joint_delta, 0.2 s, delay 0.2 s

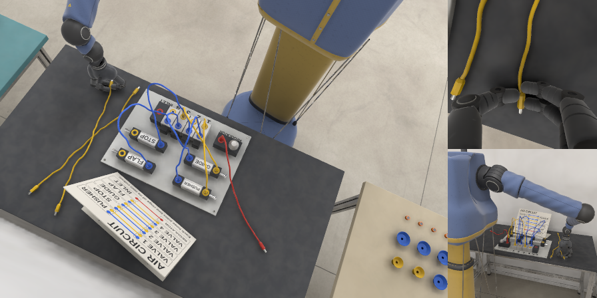R joints 38 69 -64 93 -67 -18 166, 586 -600 2, -1 0 -100, 50 -86 0, 4, tips 0 -16 158, 15 7 160, -15 14 160. Torso joints 921. Base. Camera 951 110 1251, -32 -10 -94, -56 82 10

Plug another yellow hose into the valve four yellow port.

R501519507528487505515496t500517490i500486492m500485492 B500500500
